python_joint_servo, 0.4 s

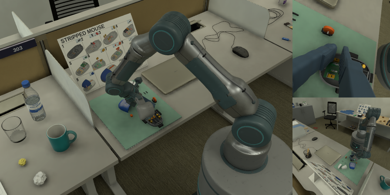R joints -27 45 102 -32 65 -47, 486 97 37, -15 -62 -77, -97 -4 22, 11. Torso joints 84. Base. Camera -283 645 981, 60 -41 -69, -58 -81 -3
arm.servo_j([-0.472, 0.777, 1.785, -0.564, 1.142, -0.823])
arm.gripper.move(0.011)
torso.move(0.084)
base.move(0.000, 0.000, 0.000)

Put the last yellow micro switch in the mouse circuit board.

arm.servo_j([-0.471, 0.778, 1.784, -0.560, 1.141, -0.823])
arm.gripper.move(0.015)
